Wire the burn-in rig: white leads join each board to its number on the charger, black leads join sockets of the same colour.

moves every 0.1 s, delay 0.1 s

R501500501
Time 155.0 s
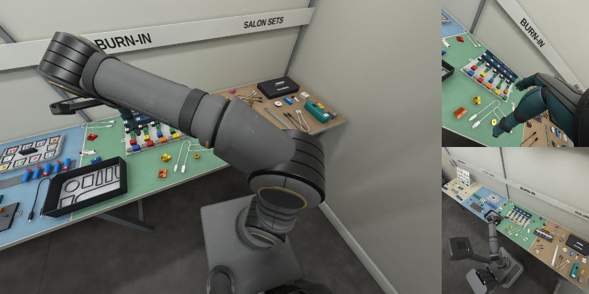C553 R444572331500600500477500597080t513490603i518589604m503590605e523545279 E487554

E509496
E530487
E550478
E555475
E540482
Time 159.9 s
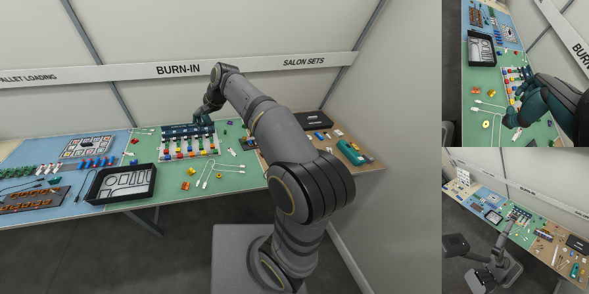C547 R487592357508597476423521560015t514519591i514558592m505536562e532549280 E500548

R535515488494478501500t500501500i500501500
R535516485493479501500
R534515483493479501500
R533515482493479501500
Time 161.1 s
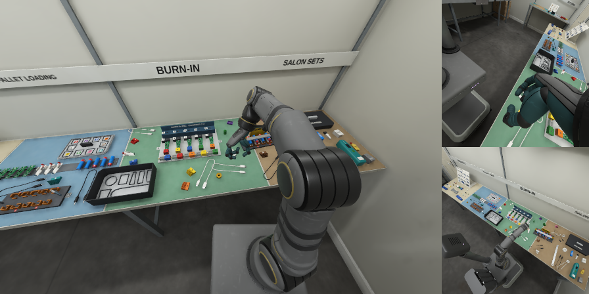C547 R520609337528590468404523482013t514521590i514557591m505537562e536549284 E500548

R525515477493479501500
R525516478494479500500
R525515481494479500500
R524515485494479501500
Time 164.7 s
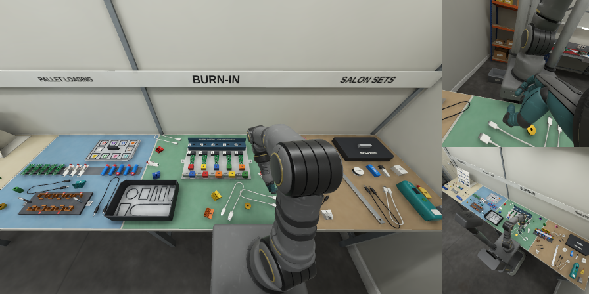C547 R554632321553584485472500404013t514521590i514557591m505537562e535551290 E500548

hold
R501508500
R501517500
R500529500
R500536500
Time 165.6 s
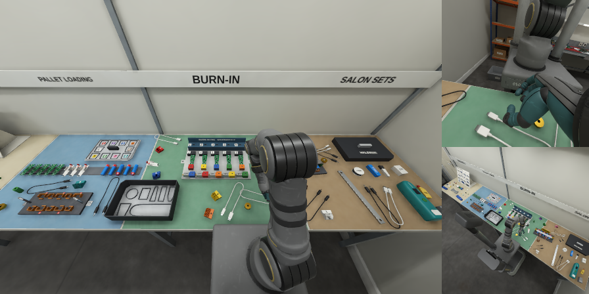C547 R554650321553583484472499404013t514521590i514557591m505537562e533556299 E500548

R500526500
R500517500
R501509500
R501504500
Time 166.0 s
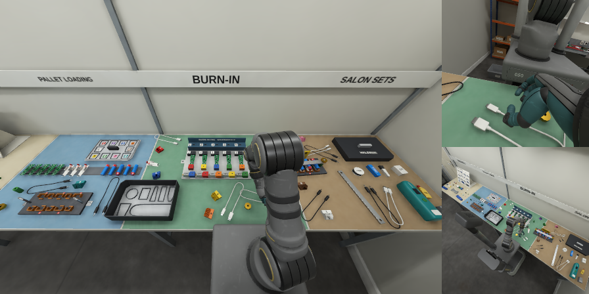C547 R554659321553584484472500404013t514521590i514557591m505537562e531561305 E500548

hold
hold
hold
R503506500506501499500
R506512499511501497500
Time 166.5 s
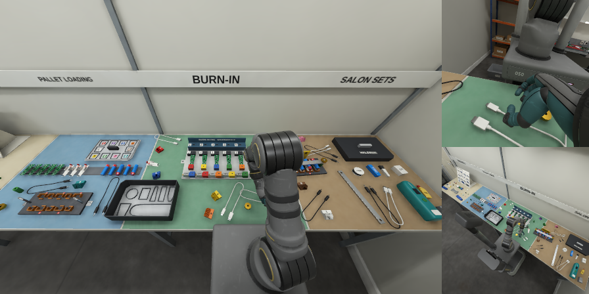C547 R554660321553584485472500404013t514521590i514557591m505537562e531561306 E500548

R508517498515502496500
R509519498514502496500
R509520498510502498500
R509519499
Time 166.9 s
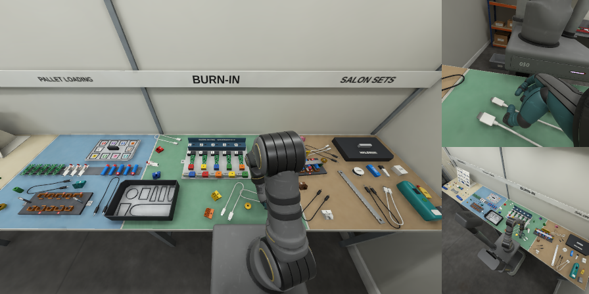C547 R557666321556583497470517406013t514521590i514557591m505537562e531560304 E500548

R507516499501500500500
R505512499
hold
hold
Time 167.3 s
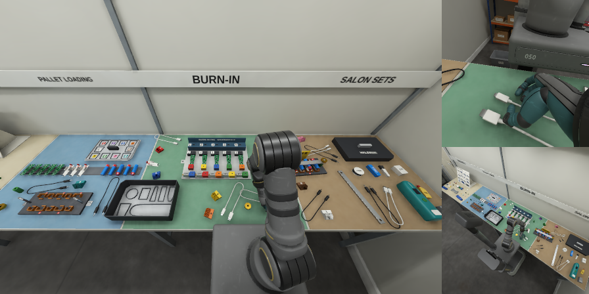C547 R559672320557582499470519407013t514521590i514557591m505537562e531562307 E500548

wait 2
R500501501
hold
R501502500
R501502500
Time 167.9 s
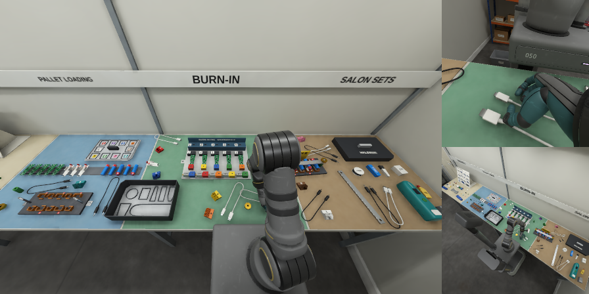C547 R559672320556583499470519407013t514521590i514557591m505537562e531563308 E500548

R501503500
hold
R500502500e496502501
R500502500
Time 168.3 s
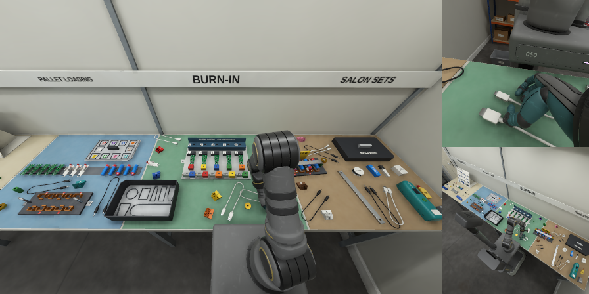C547 R559673320556583499470519407013t514521590i514557591m505537562e531563308 E500548

R500503500
hold
R501503500
R501500500i499501501
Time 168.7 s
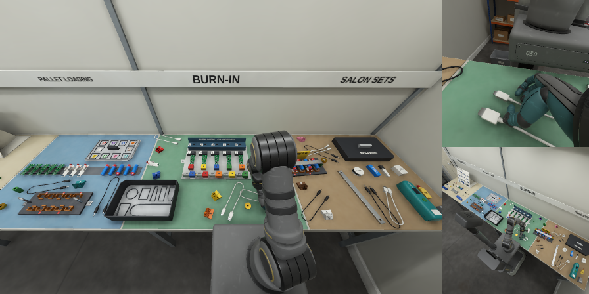C547 R559674320556583499470519407013t514521590i515557591m505537562e530564309 E500548

hold
R501499501i499502502
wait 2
Ri499502501
R501500500498500501500
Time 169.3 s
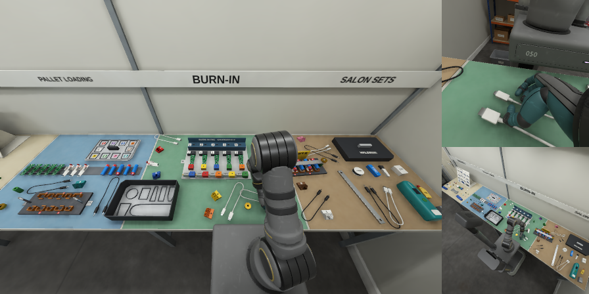C547 R559674320556583499470519407013t514521590i514557591m505537562e530564309 E500548

R501501501493500502500
R502501501489500504500
R502502502486500504500
R503502501488500504500
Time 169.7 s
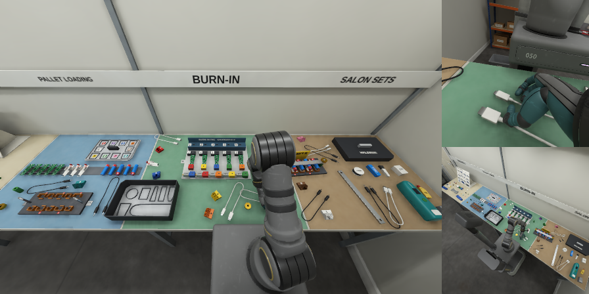C547 R560674320554584491470510405014t514521590i514559592m505537562e531566311 E500548

R505502500492500502500
R508501498i500499500
R510501497
R510500497i500499500
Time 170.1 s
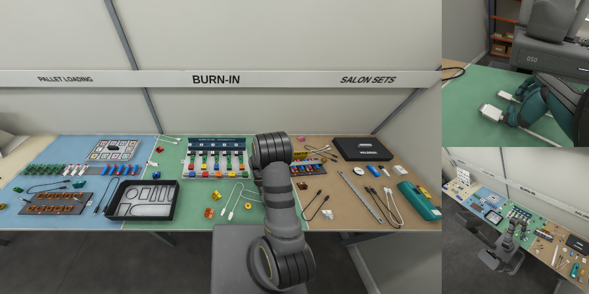C547 R561674320552584483469500405014t514521590i514558592m505537562e533570315 E500548

hold
hold
Rt501500501
hold
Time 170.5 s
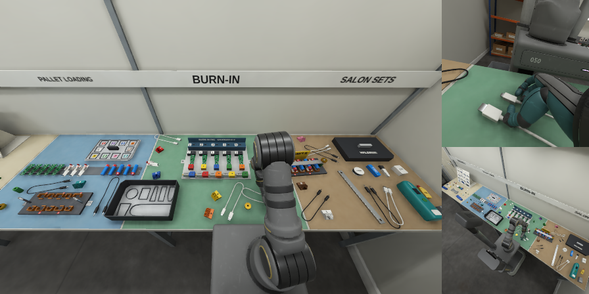C547 R563674319552584484469500405014t514521590i514558592m505537562e533569315 E500548

hold
hold
hold
Rt500503500i500497500
Rt500505500i501495500
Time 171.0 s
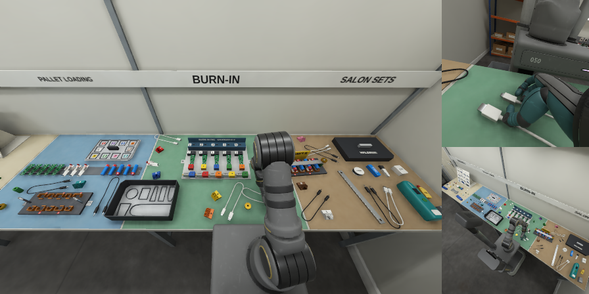C547 R563674319552584484469500405014t514521591i514558592m505537562e533569315 E500548

Rt500505499i501495499
Ri501494499
Ri500495500
Rt500502500i500495501
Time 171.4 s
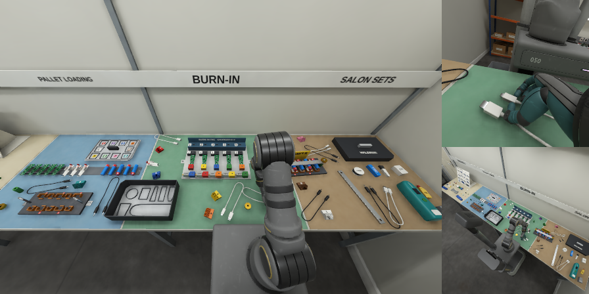C547 R563674319552584484469500405006t515525591i515551591m505537562e533569315 E500548

Rt500502500i501495500
Rt500501499i501497498
Rt501508496i502492495m500499498
R500498500t501514493i502487492m500500497
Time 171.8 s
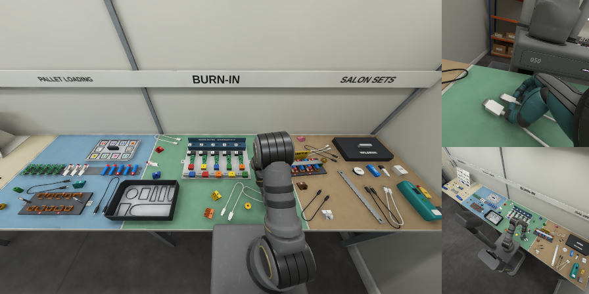C547 R563674319552584484469500405004t515526591i516548592m505537562e533569315 E500548

R500489500t502516492i503485491
R500478500500501500500m500500497
R501464500503503500500
R501454500506506499500m500500497
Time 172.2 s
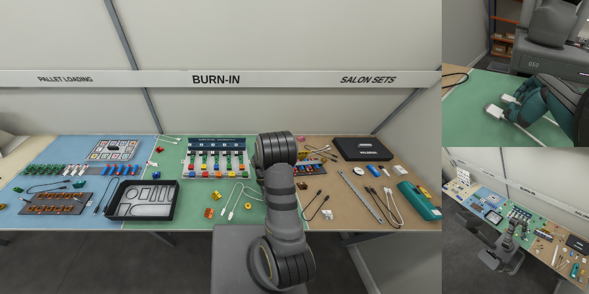C547 R563670319552584483469500405003t515526591i515548592m505537559e534567313 E500548

R501448500510510498500
R501446500513513497500
R501445502515515497500m500500498
R502445505515516497500
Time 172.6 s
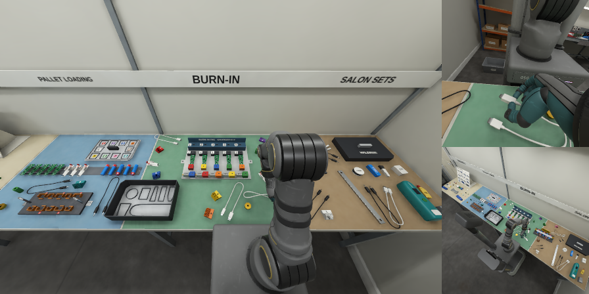C547 R563651319552585488458514410003t515526591i515548592m505537556e537555298 E500548

R503445516515516497500
R505447527515516497500m500500498
R507449537514515497500
R508450542514515497500
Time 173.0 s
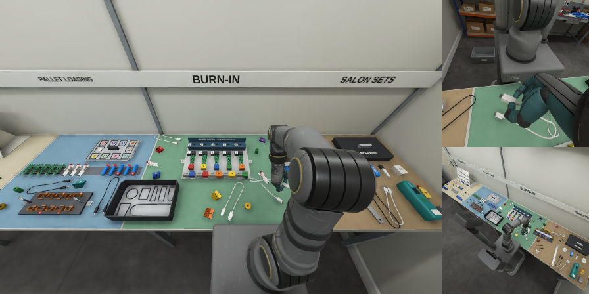C547 R564632326553585495442532425003t515526591i515548592m506537554e540549283 E500548

R509450543514514497500
R508450542515515497500
R507448538515515497500
R503447535516515497500
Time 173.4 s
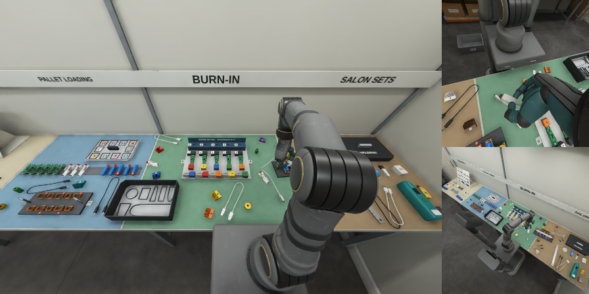C547 R567614340555583499431545443003t515526591i515548592m506537553e541549283 E500548

R498447532516515497500
R491449530516516497500
R482452530516516497500
R473456527516516496500
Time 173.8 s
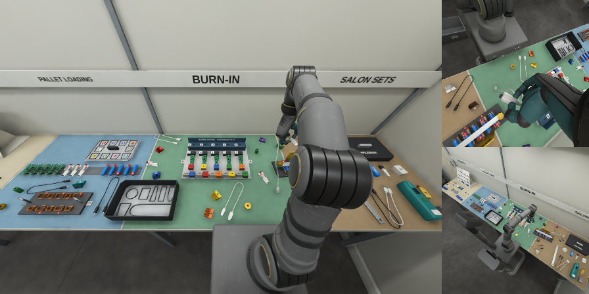C547 R565595352559581504424557468003t515526591i515548592m506537553e541549285 E500548

R463462512516515496500
R457470493516515497500
R455478477516515497500
R458485472516516497500
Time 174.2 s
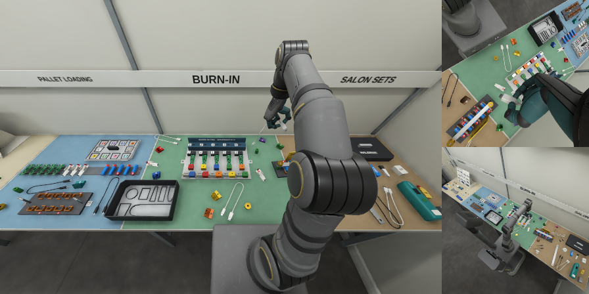C547 R552582354564577508423564494003t515526591i515548592m506537553e539548282 E500548

R463490478516516498500
R467491488516515498500
R473493503514513498500
R478494513510511498500
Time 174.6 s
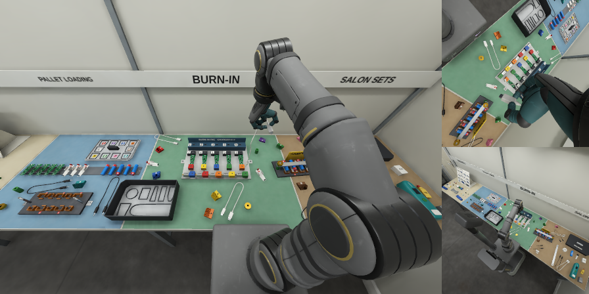C547 R539578348568572511427565522003t515526591i515548592m506537553e541546267 E500548

R487497514506507499500
hold
hold
hold
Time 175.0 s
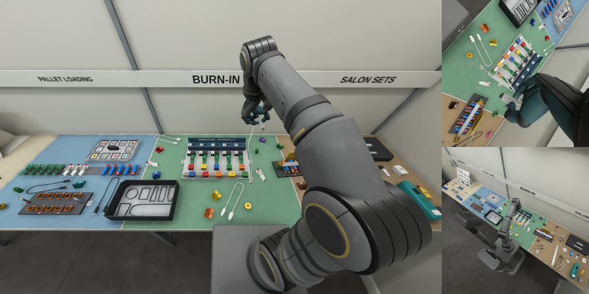C547 R534576351570571510431564532003t515526591i515548592m506537553e540546268 E500548

hold
hold
hold
R502499501
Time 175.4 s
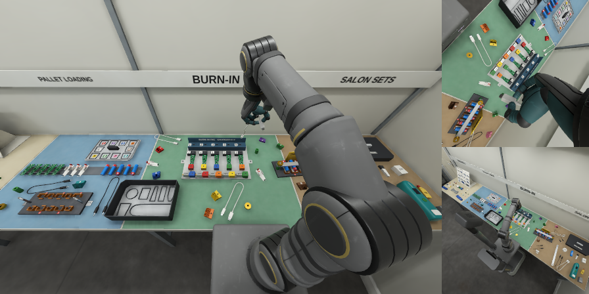C547 R534576351570571510430564532003t515526591i515548592m506537553e540546268 E500548

hold
hold
R501500501
hold
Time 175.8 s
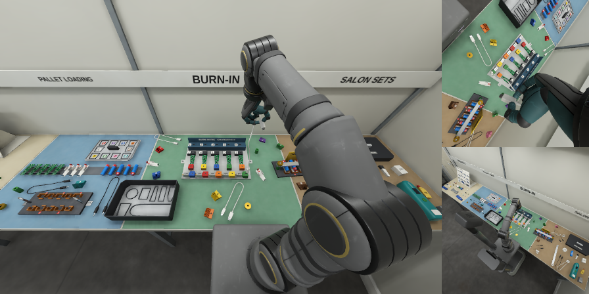C547 R535576351570571510430564532003t515526591i515548592m506537553e540546268 E500548

hold
hold
hold
hold
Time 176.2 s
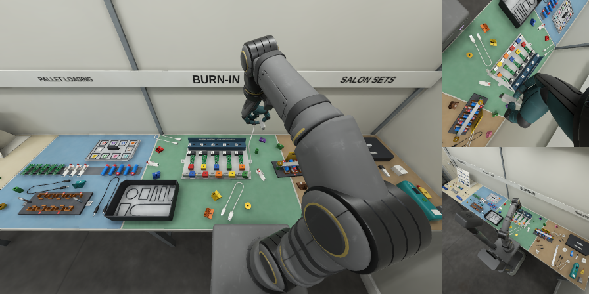C547 R535576351570571510430564532003t515526591i515548592m506537553e540546268 E500548

hold
hold
hold
hold
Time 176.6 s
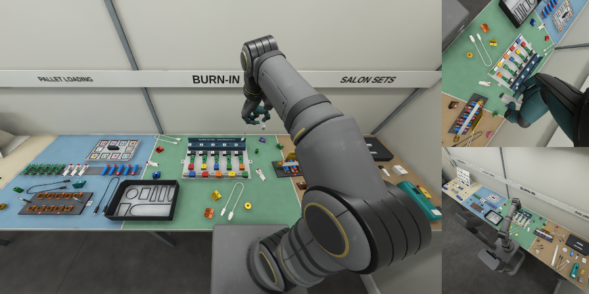C547 R535576351570571510430564532003t515526591i515548592m506537553e540546268 E500548

hold
hold
hold
hold
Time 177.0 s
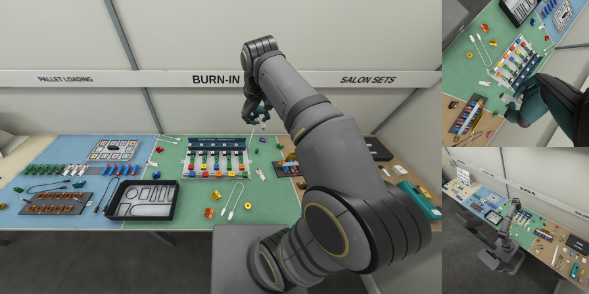C547 R535576351570571510430564532003t515526591i515548592m506537553e540546268 E500548

hold
hold
hold
hold
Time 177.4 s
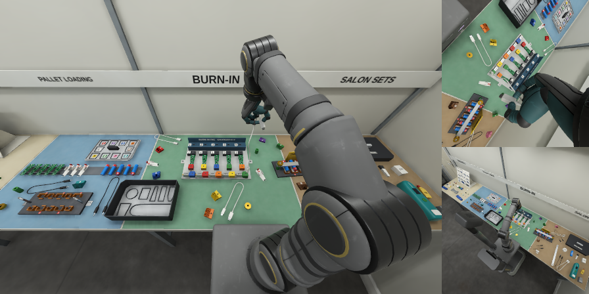C547 R535576351570571510430564532003t515526591i515548592m506537553e540546268 E500548

hold
hold
hold
hold
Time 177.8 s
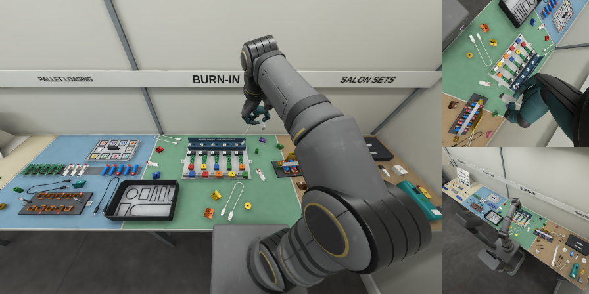C547 R535576351570571510430564532003t515526591i515548592m506537553e540546268 E500548

hold
hold
hold
hold
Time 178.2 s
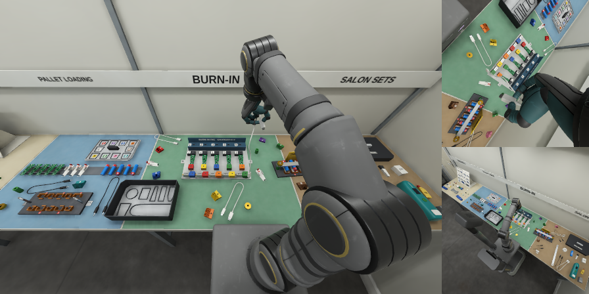C547 R535576351570571510430564532003t515526591i515548592m506537553e540546268 E500548

hold
hold
hold
hold
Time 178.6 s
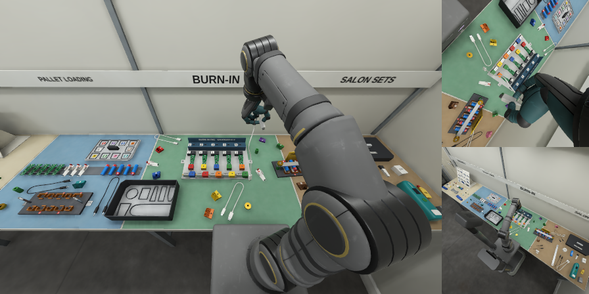C547 R535576351570571510430564532003t515526591i515548592m506537553e540546268 E500548

hold
hold
hold
hold
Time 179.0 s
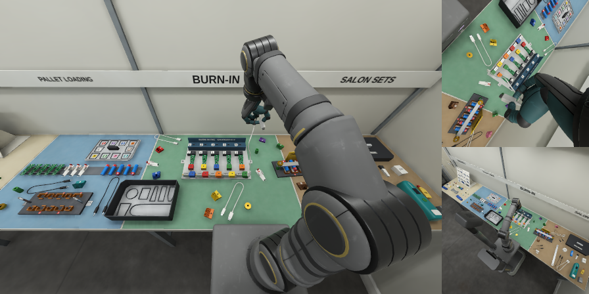C547 R535576351570571510430564532003t515526591i515548592m506537553e540546268 E500548

hold
hold
hold
hold
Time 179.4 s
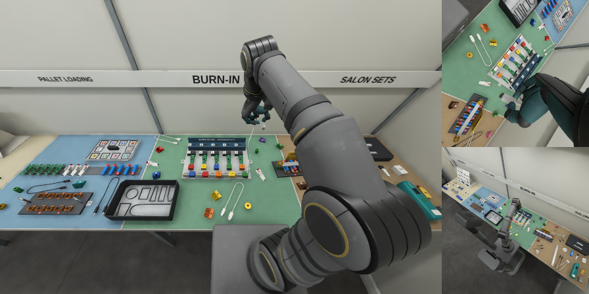C547 R535576351570571510430564532003t515526591i515548592m506537553e540546268 E500548

hold
hold
hold
hold
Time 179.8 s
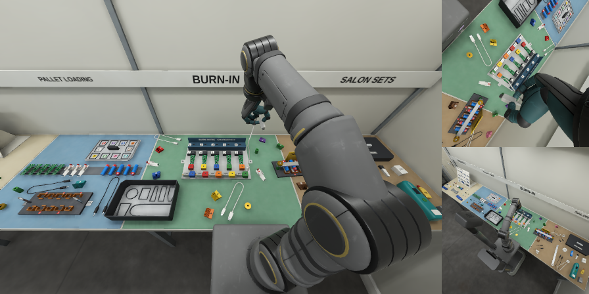C547 R535576351570571510430564532003t515526591i515548592m506537553e540546268 E500548

hold
hold
hold
hold
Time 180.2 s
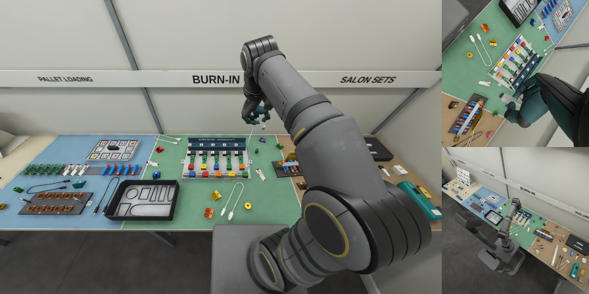C547 R535576351570571510430564532003t515526591i515548592m506537553e540546268 E500548

hold
hold
hold
hold
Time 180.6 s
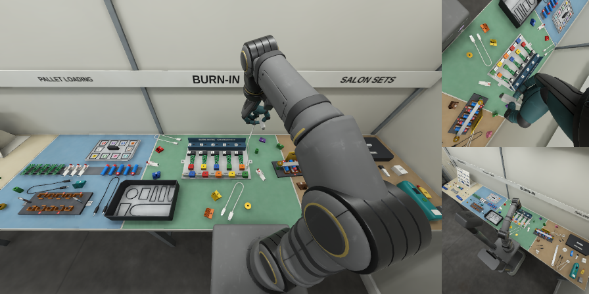C547 R535576351570571510430564532003t515526591i515548592m506537553e540546268 E500548

hold
hold
hold
hold
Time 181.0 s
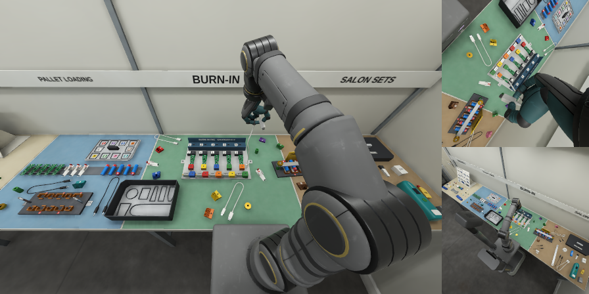C547 R535576351570571510430564532003t515526591i515548592m506537553e540546268 E500548

hold
hold
hold
hold
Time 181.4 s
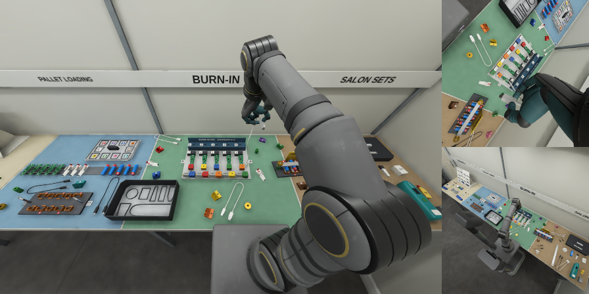C547 R535576351570571510430564532003t515526591i515548592m506537553e540546268 E500548

hold
hold
hold
hold
